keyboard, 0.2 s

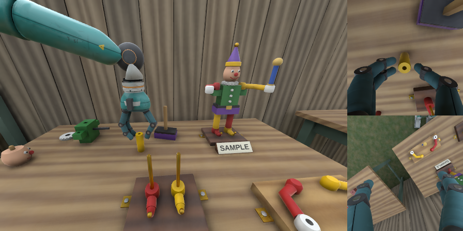R 480 -164 135, 0 100 0, -91 0 42, 126, tips 0 -75 146, 12 74 147, -12 74 147. L -117 209 343, 0 100 -1, 99 0 -13, 36, tips 0 27 145, 12 -26 147, -12 -26 147. Base. Head 25 22. Camera 1058, 0 38 93, 100 0 0

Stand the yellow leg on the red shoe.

L> f1 x1
